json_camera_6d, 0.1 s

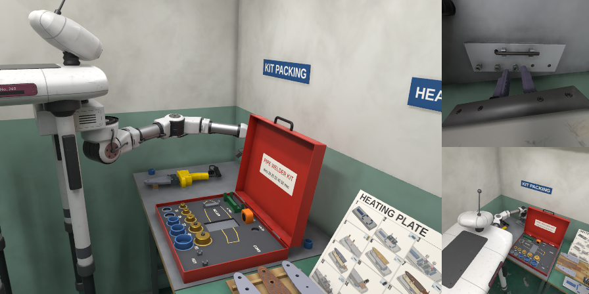R 170 142 1615, 7 93 35, -47 -28 84, 24. Base. Camera 676, 1 -95 -30
{"arm": {"position": [0.170, 0.142, 1.615], "rotation": [-0.878, 0.228, -0.421, -0.473, -0.280, 0.836], "gripper": 0.024}, "base": [0.000, 0.000, 0.000]}

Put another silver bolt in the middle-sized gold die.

{"arm": {"position": [0.169, 0.155, 1.620], "rotation": [-0.878, 0.230, -0.420, -0.473, -0.279, 0.836], "gripper": 0.024}, "base": [0.000, 0.000, 0.000]}
